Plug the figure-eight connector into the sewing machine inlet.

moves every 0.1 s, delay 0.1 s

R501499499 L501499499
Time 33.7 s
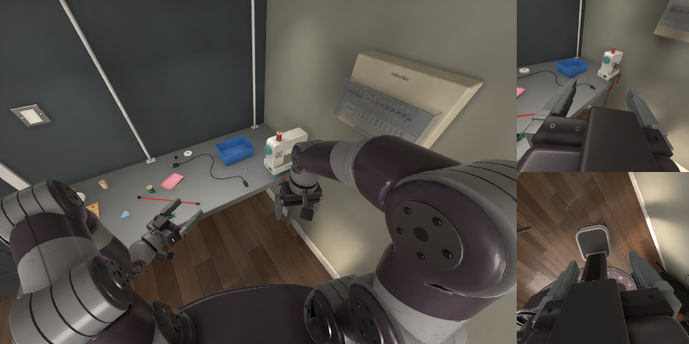C547 R529628325500600500599500511094e543536266 L443641341550507586586495450094e414569290

B503501497
B510504490
L500500501 B520509481
B530513472
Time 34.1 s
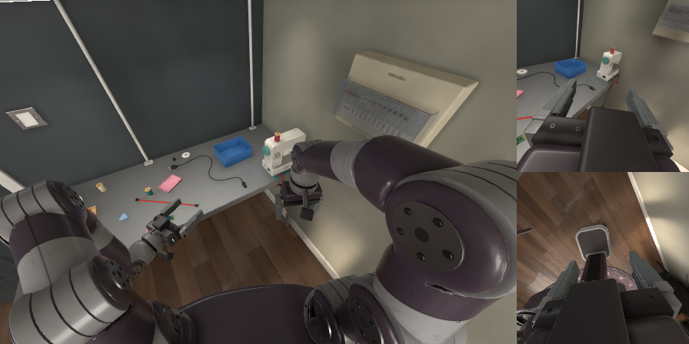C547 R528628325500600501599500511094e542536268 L442641342550507586586496450094e413569292

B540516464
R498501504 B547519456
B553521451
B558522446
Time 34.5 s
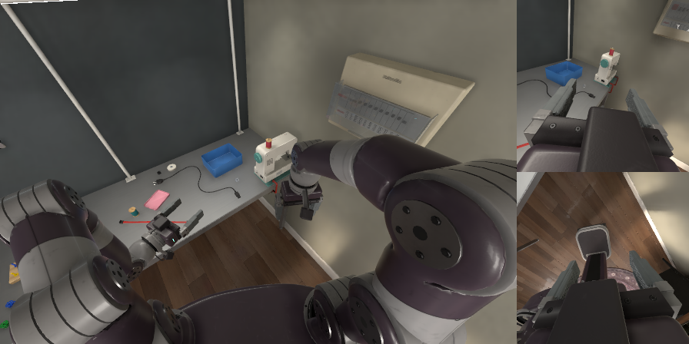C547 R529628325500600500599500511094e543536267 L443641342550507586586495450094e415569290

B560523443
B561523443
B561523444
B558522446
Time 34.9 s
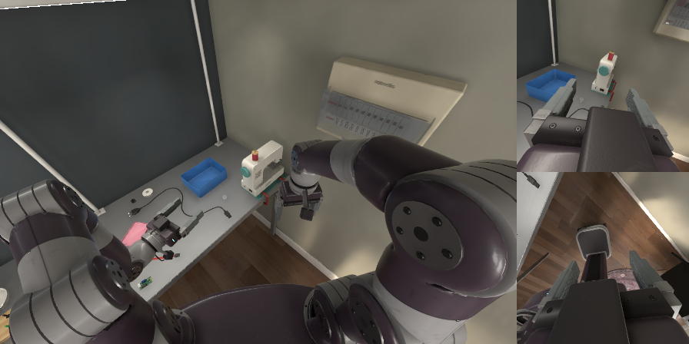C547 R529628325500600500599500511094e545536264 L443641342550507586586495450094e416569285

B552520451
B546518457
B539516463
B531513471
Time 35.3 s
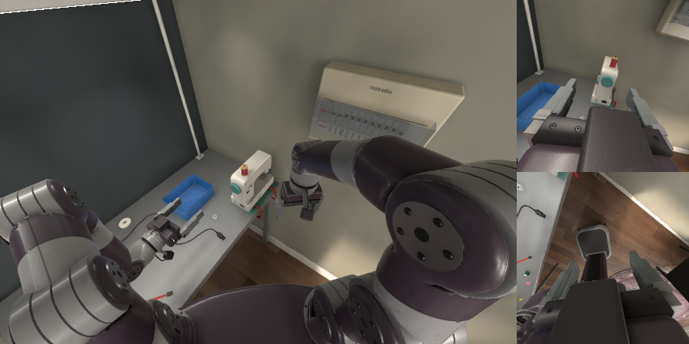C547 R529628324500600500599500511094e544536264 L443642341550507586586495450094e416569286

B521509481
B511504490
hold
hold
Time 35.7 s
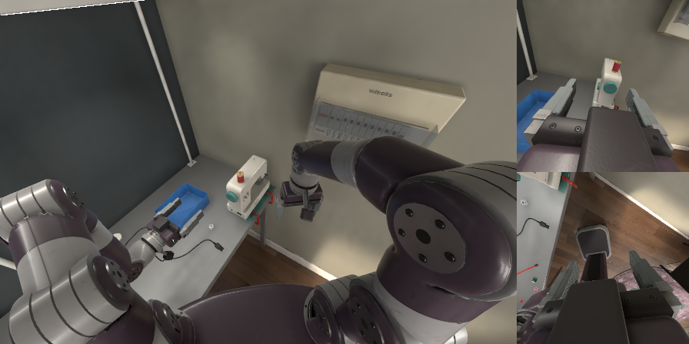C547 R529628324500600500599500511094e544536264 L443642341550507586586495450094e415569288

hold
hold
hold
hold
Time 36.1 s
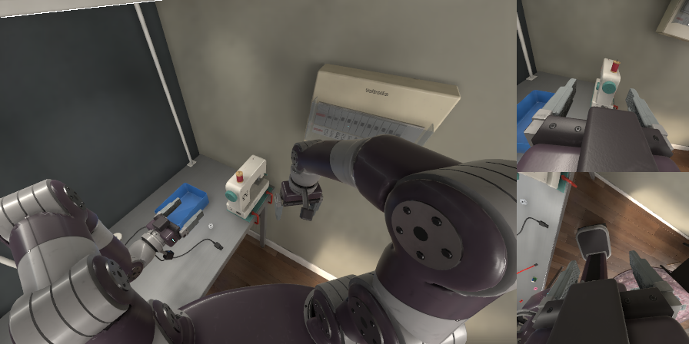C547 R529628325500600500599500511094e543536266 L443642341550507586586495450094e414569290

hold
hold
L505506498499507503497
L509515498498514506493
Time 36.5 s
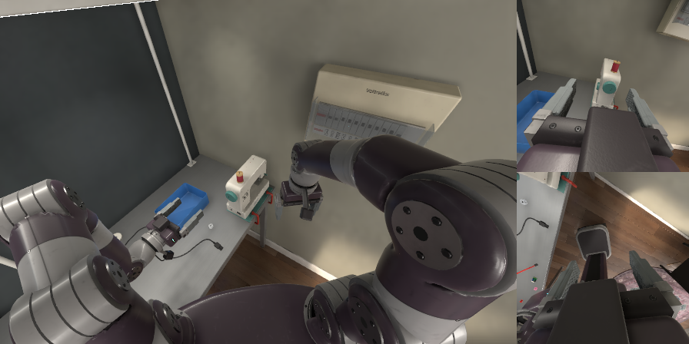C547 R529628325500600500599500511094e543536266 L444643341554509584584497446092e414569290

L512524498496520509500
L515529496495525512495
L515531495495526513500
L514531495495526514495
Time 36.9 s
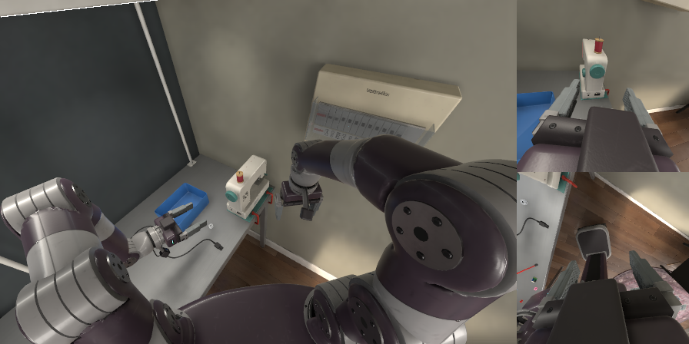C547 R529628325500600500599500511094e543536266 L450655340577524560561504421082e413574296

L512530494495527515500
L510530494496526516495
L509530494497525517500
L508529494497525517495
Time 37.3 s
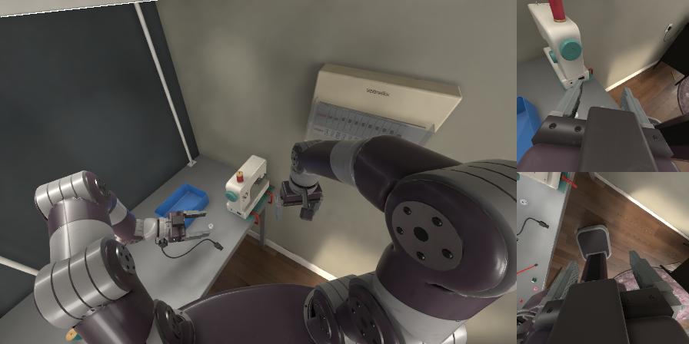C547 R529628325500600500599500511094e543536266 L454669338586546524522509403072e416577304

L506529494498525517500
L505529495499524518496
L504528495500524519500
L502527495501524519495
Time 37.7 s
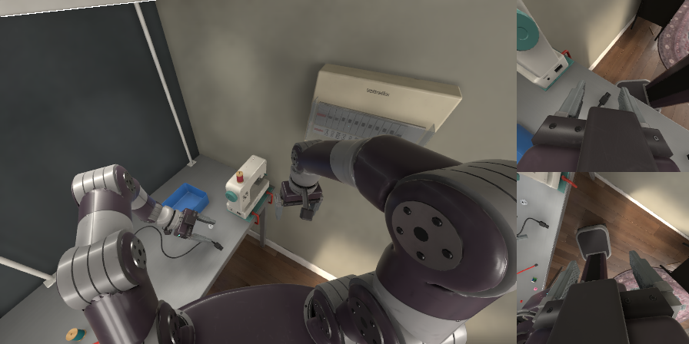C547 R529628325500600500599500511094e543536266 L457682336573567492482508402063e425581312

L501527496502524519500
L500527496502524518497
L499521498502520515500
L499515499502514511500
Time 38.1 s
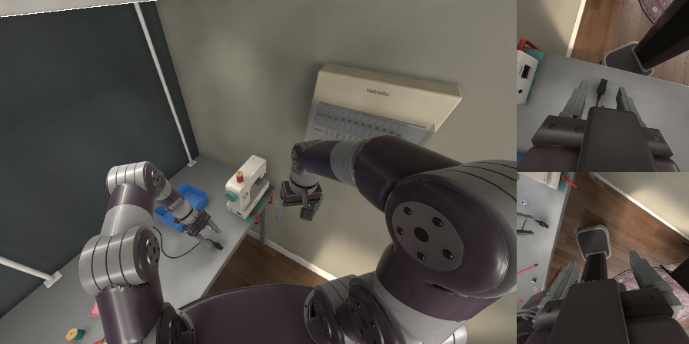C547 R529628325500600500599500511094e543536266 L456693335548584473448502414055e435584318

L500508498502507506500
hold
hold
L500499499500500500500
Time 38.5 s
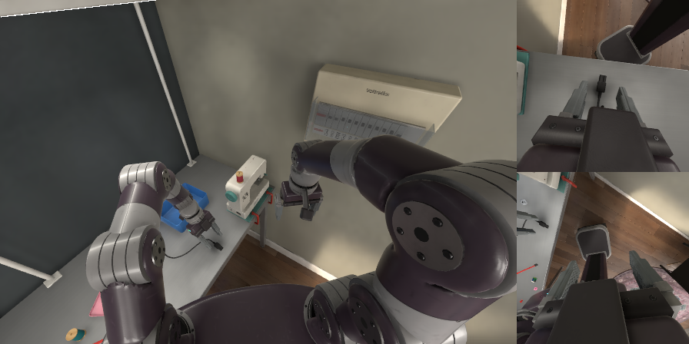C547 R529628325500600500599500511094e543536266 L456696334541587472443500418055e438585319

L500501499500500500492
L501509499500501501500
L502517499500501501497
L502518499
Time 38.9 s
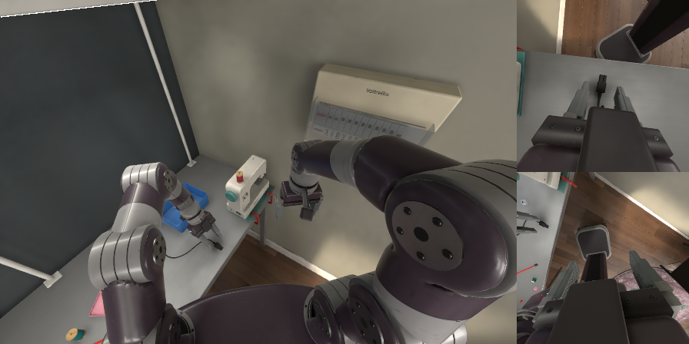C547 R529628325500600500599500511094e543536266 L457700334540587471442500419044e438588320

L501515499
L500511499
L500508498500500500500
L500504499
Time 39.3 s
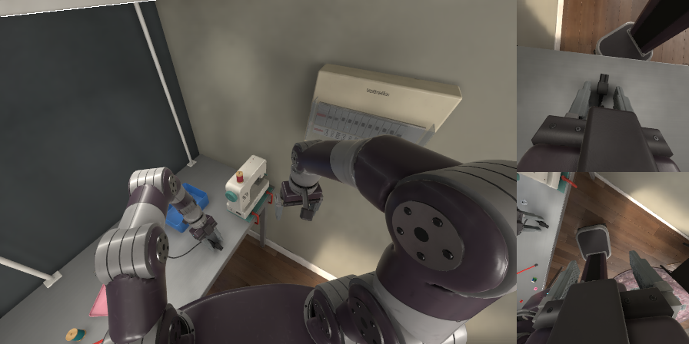C547 R529628324500600500599500511094e543536266 L457705334540587471442500419044e438592322

hold
hold
L501499499500500500460
L501499499500500500460
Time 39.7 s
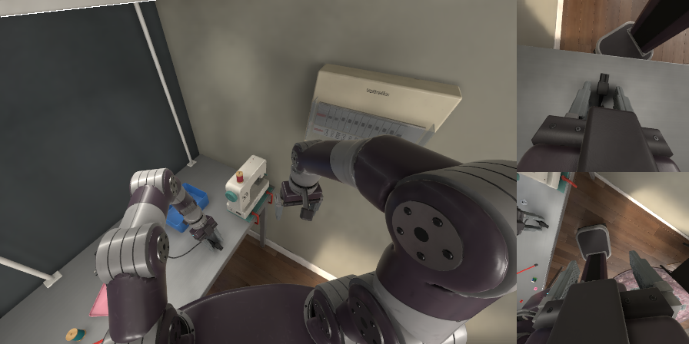C547 R529628325500600500599500511094e543536266 L457706334540587471442499419029e438593322

L500499499500500500471
hold
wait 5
L500498499
hold
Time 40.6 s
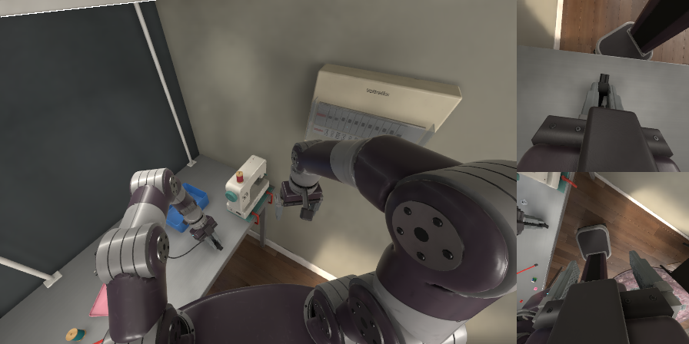C547 R529628325500600500599500511094e543536266 L457706334540587471442499419019e438593322

hold
hold
L502495501501497500500
L503490502501491500500
L506484505500483500500
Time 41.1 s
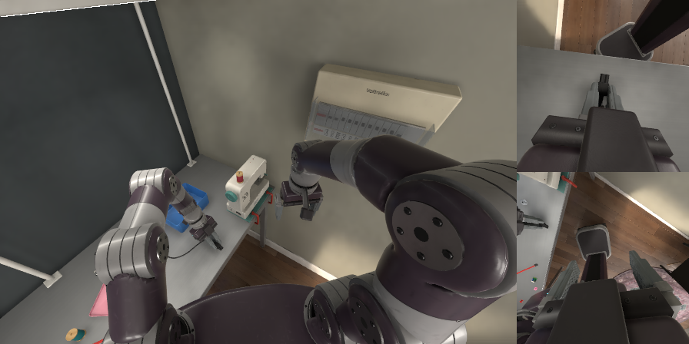C547 R529628324500600500599500511094e543536266 L457704334541587473445500417019e438591321

L508482508500477500500
L508485509500474499500
L508489509500473499500
L508492509500473500500
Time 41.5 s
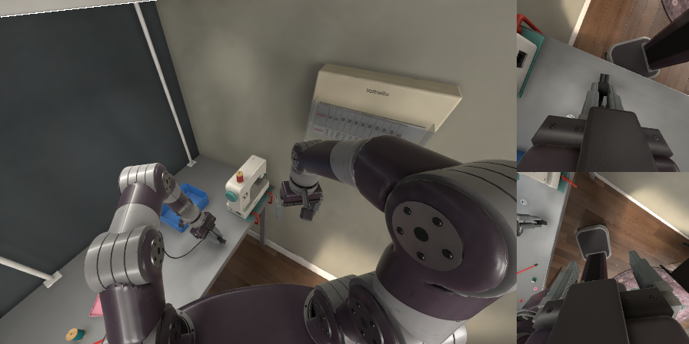C547 R529628325500600500599500511094e543536266 L461698338549587489478500402019e437584317

L508495509500473500500
L507498509500473500500
L506499509500473500500
L506500510501473500500
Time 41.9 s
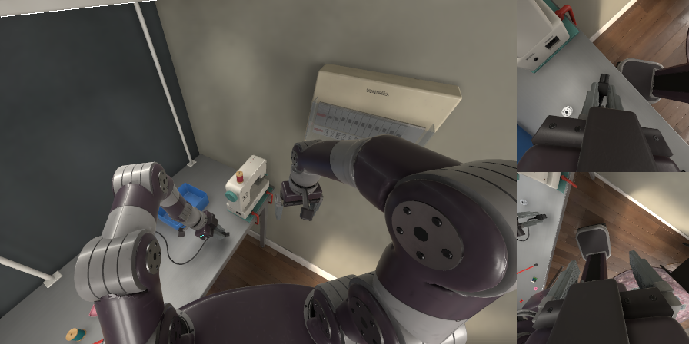C547 R529628325500600500599500511094e543536266 L464697343549587509520500402019e440581314

L507500510501472500500
L507501510500472500500
L507501511500473500500
L507501513501473500500
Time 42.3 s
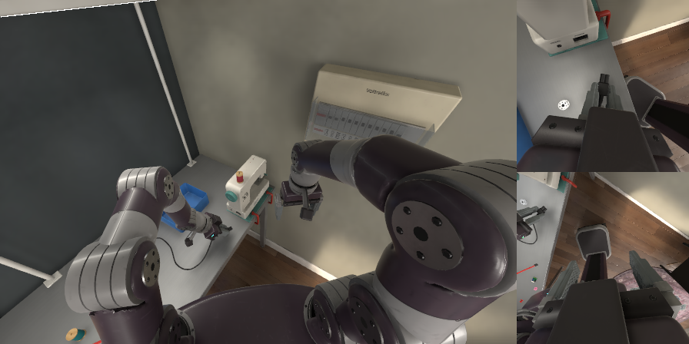C547 R529628325500600500599500511094e543536266 L467697347541587529558499419019e446581310

L507502513501474500500
L507502512501478500500
L506501509500484501500
L503500504500492500500
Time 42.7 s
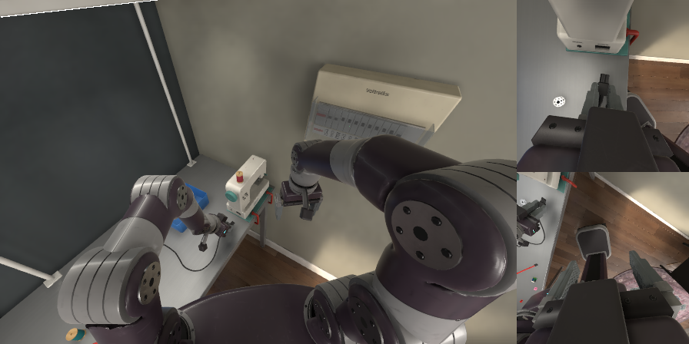C547 R528628325500600500599500511094e543536266 L470699353528587541583500444019e453583306

hold
hold
hold
hold
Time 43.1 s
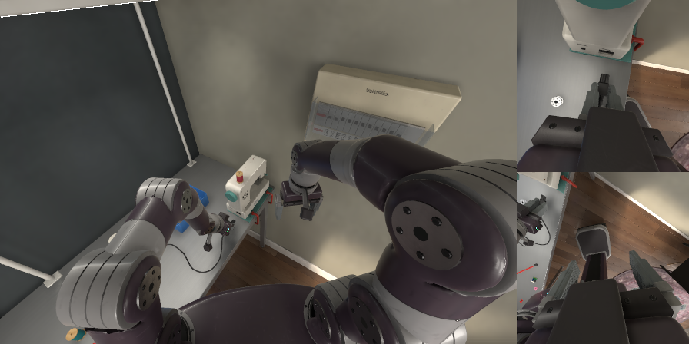C547 R529628325500600500599500511094e543536266 L470699354526586543585500448019e453583306

hold
L504499509500499501500
L508499517499499501500
L508499517
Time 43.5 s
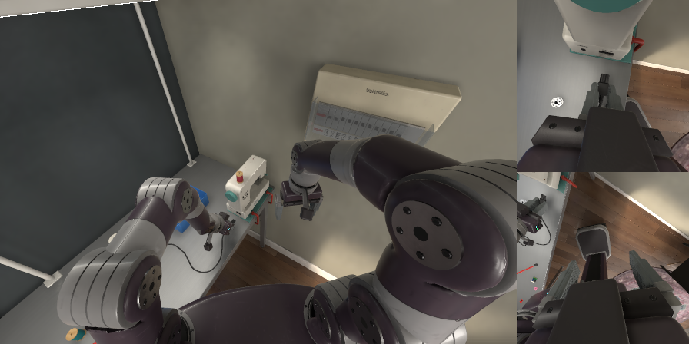C547 R529628325500600500599500511094e543536266 L472699357525587543586500449019e455584308

L507498513
L505498509500500500500
L504498507
L503499506
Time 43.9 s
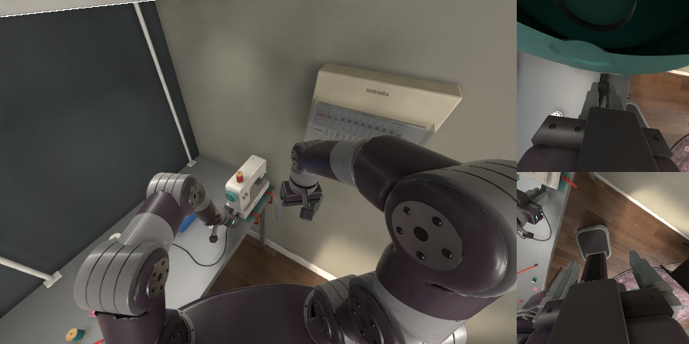C547 R528628325500600500599500511094e543536266 L474699362525587541586500448019e457584311

L503499506501500500500
L504499506
L504498506
L504497507502500499500
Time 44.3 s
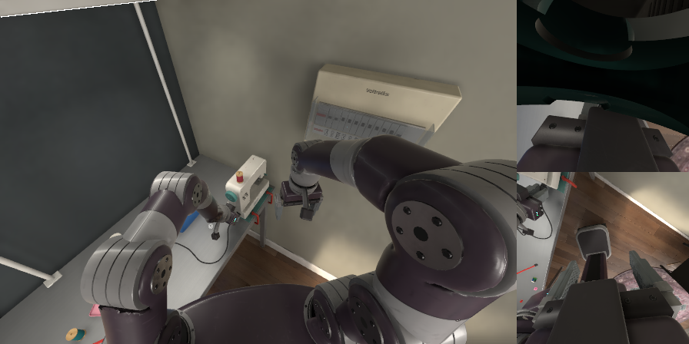C547 R529628325500600500599500511094e543536266 L476699364525588541586500449019e458585312

L505497508
L504498506
L501498501501500500500
L501498500500500500500
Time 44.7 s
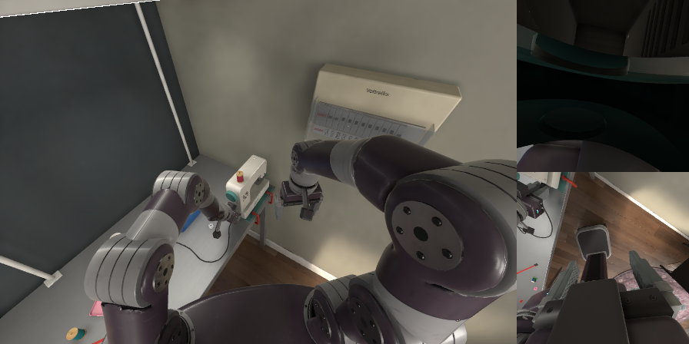C547 R529628325500600500599500511094e543536266 L476699365525587542586500449019e458585312

hold
hold
L500499499500500500500
hold
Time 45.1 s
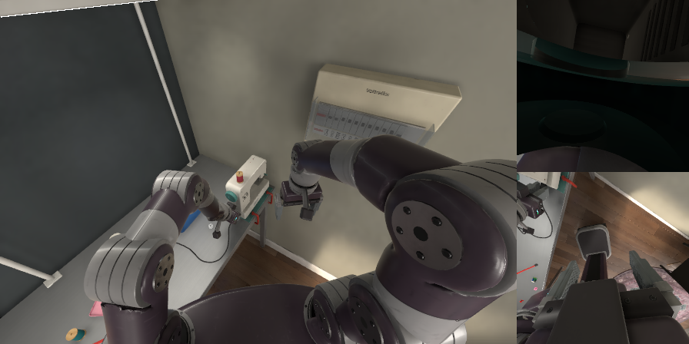C547 R529628325500600500599500511094e543536266 L476699365525588541586500449019e458585313

hold
hold
L500499499500500500510
hold
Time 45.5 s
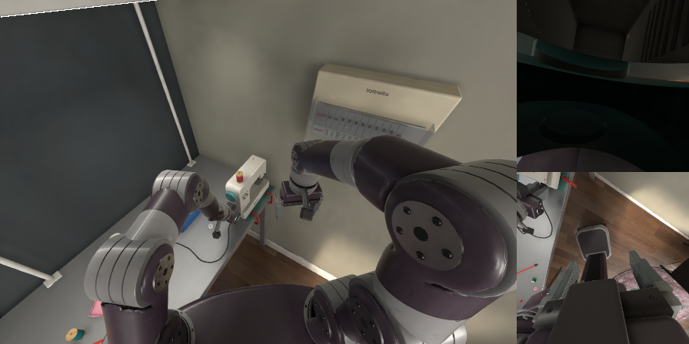C547 R529628325500600500599500511094e543536266 L476699365525588541586500449019e458585312

hold
L496502493501500500500
L492506485
L493506486
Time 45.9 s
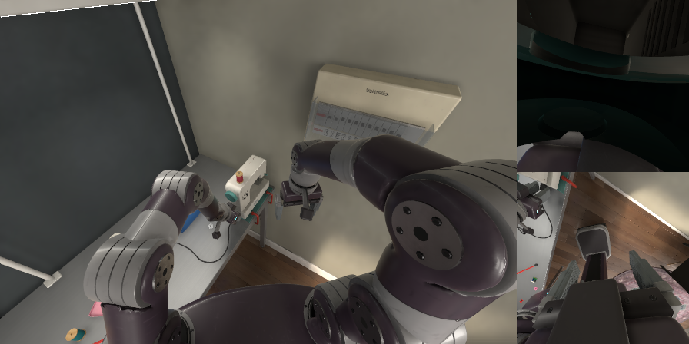C547 R528628325500600500599500511094e542536266 L475700363524588542586500449029e457586310

L496503492
hold
hold
L500500499500500500471
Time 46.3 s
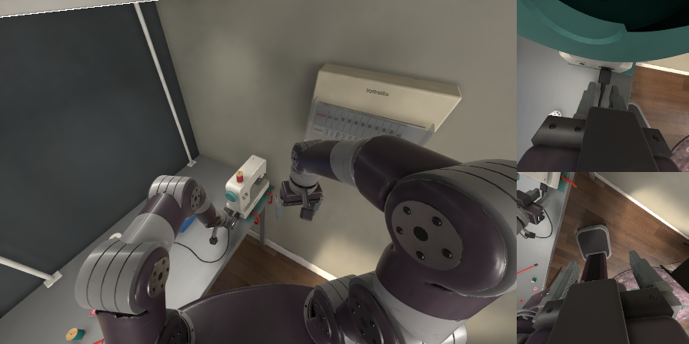C547 R529628325500600500599500511094e543536266 L473701361525587542586500449029e456586310

hold
hold
hold
hold
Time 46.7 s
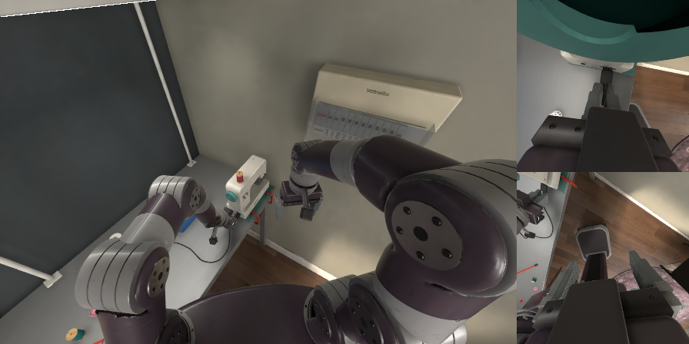C547 R529628325500600500599500511094e543536266 L473701360524587542586500449006e456587310

L502498501
L503498504
L505498507501501499500
L506497509502501499500
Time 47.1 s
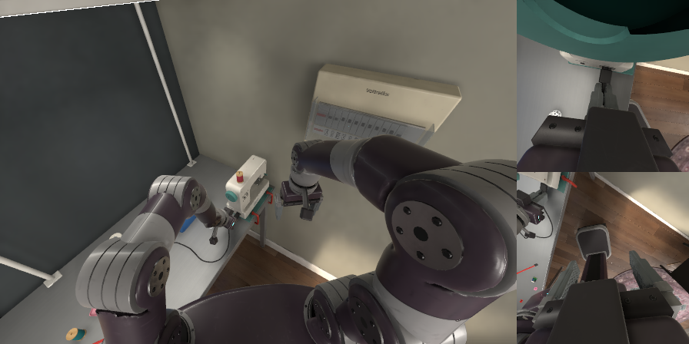C547 R529628325500600500599500511094e543536266 L474701361524588541586500449007e457587311

L506497512503501499500
L507496514504501498500
L509496516
L510496519
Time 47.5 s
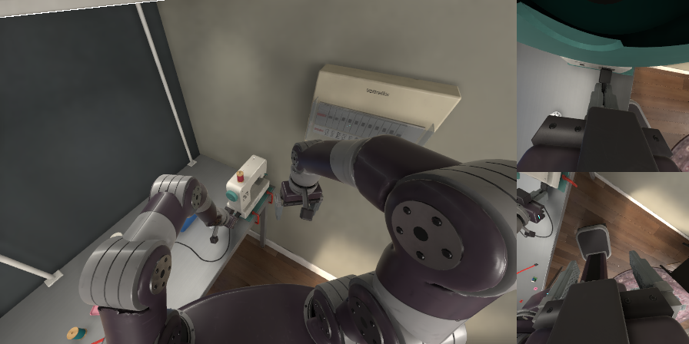C547 R529628325500600501599500511094e543536267 L474701362525588541586500448007e457587313

L510495520
L510495519505500498500
L508496514504500498500
L505497508502501499500
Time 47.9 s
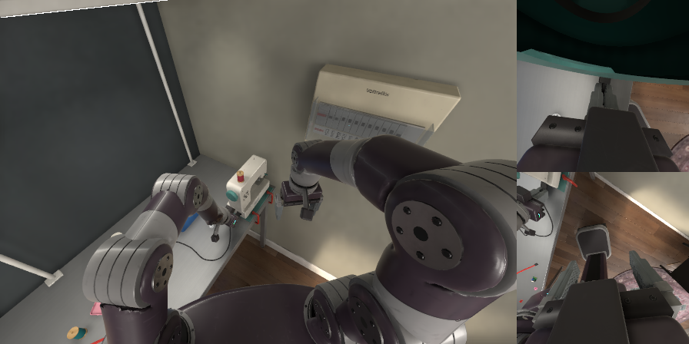C547 R529628325500600501599500511094e544536268 L475701364524588542586500449007e458587313

L502498503501501499500
L500499498500500500500
L500500497
hold
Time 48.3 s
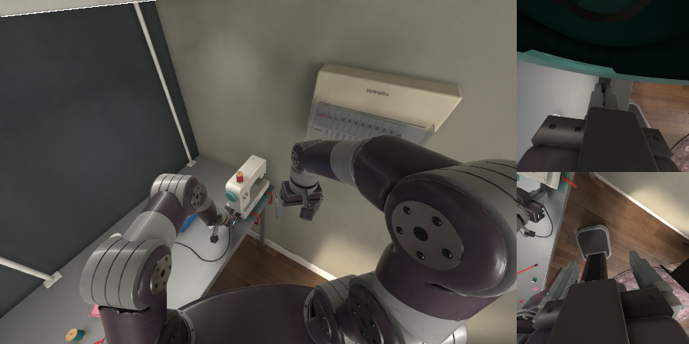C547 R528628325500600500599500511094e543536266 L474701361524588541586500449007e457587311

hold
L500500496
L499500494499500500500
hold
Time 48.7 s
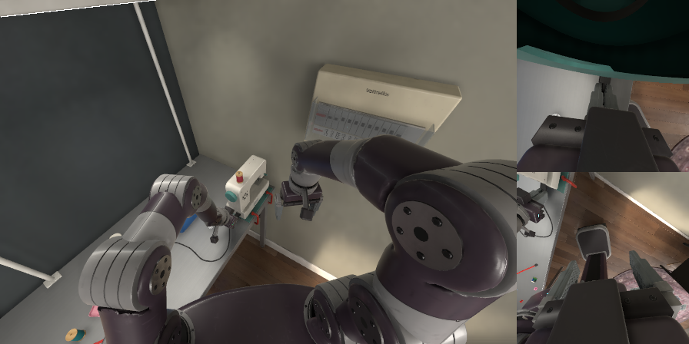C547 R529628324500600500599500511094e543536265 L474701361524588541586500449007e457587310

hold
hold
L499499498500500500500
hold
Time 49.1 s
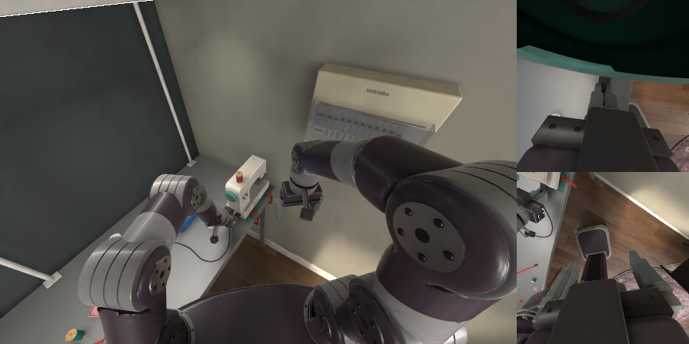C547 R528628324500600500599500511094e543536265 L474701361524588541586500449007e456587310

hold
hold
L500499499
hold
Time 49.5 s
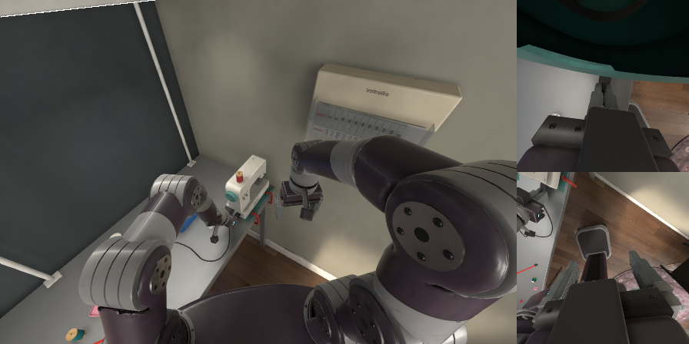C547 R528628324500600500599500511094e542536266 L474701362524588541586500449007e457587311

hold
hold
L500499499500500500528
hold
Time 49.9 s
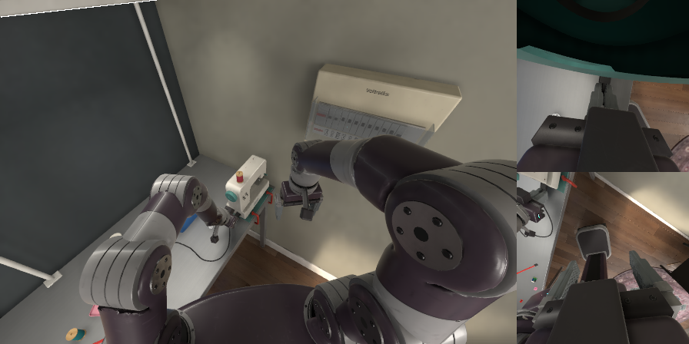C547 R528628325500600500599500511094e543536266 L474701362524588541586500449007e457587311

L500499500
hold
L499497498500500500510
L496490491499500500500
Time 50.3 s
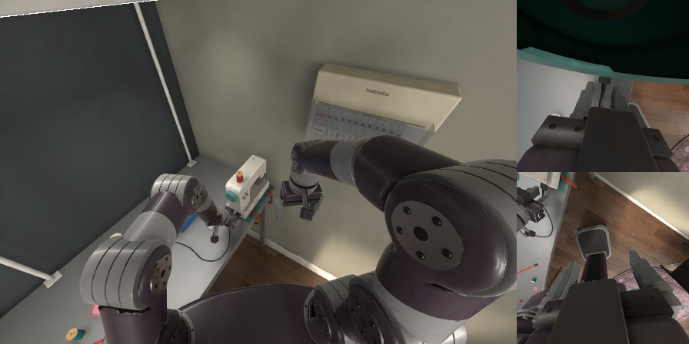C547 R528628325500600500599500511094e543536266 L474701362524588541586500449045e457586311

L493482485499500500507
L491473481
L489467479500501500508
L487465477
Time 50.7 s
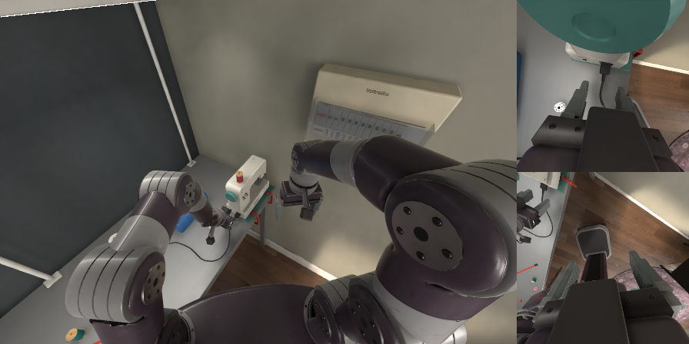C547 R529628325500600500599500511094e543536266 L471692355524588541586500449060e454575305

L488469478
L493482486
L498494495
hold
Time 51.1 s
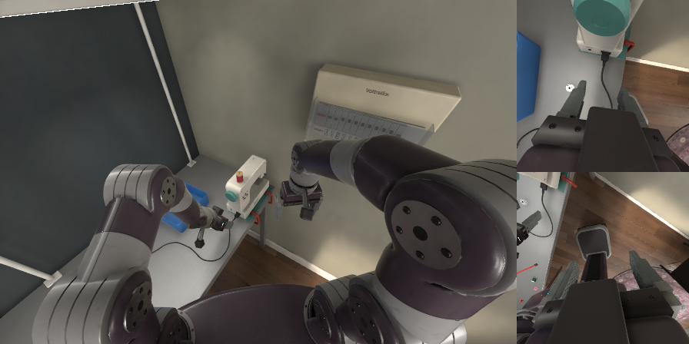C547 R529628325500600500599500511094e543536266 L466681349525588541586500449060e451566299

hold
hold
hold
hold
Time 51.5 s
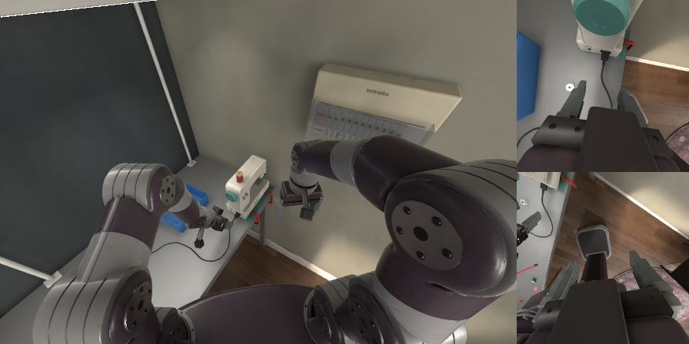C547 R529628325500600500599500511094e543536266 L467682349525588540586500448060e451566299

hold
hold
hold
hold
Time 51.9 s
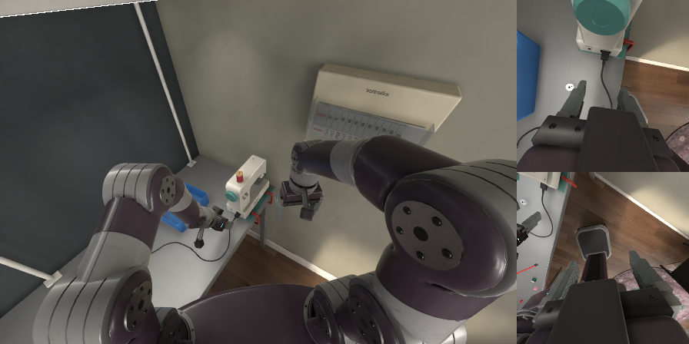C547 R529628325500600500599500511094e543536266 L467682349525588540586500448060e451566299

hold
hold
hold
hold
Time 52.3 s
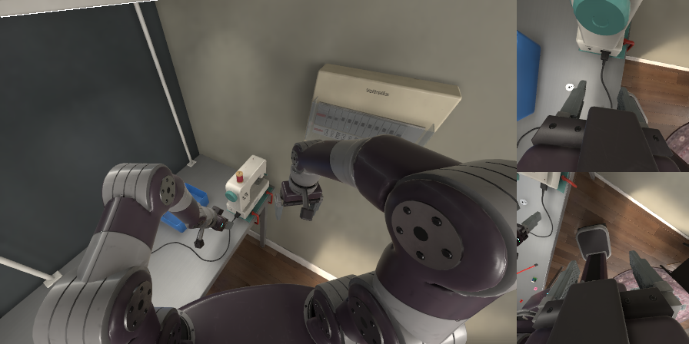C547 R529628325500600500599500511094e543536266 L467682349525588540586500448060e451566299

done
